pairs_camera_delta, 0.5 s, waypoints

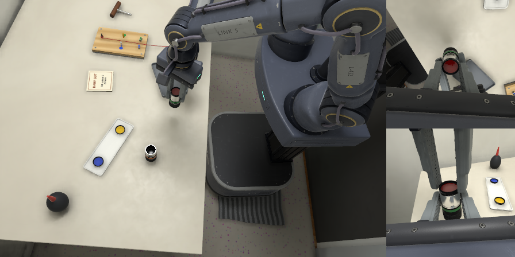R -52 -97 783, -23 94 -26, -97 -24 -2, 34. L -48 -112 752, -13 44 89, -84 -52 13, 30. Camera 787, 13 -44 -89

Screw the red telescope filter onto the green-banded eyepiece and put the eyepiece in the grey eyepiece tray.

R: position x=+0 y=+0 z=-1 rotation rx=-0.1 ry=+0.0 rz=+0.0 grip=-10 | L: position x=+0 y=+1 z=+1 rotation rx=-6.6 ry=+22.8 rz=+45.4 grip=-4
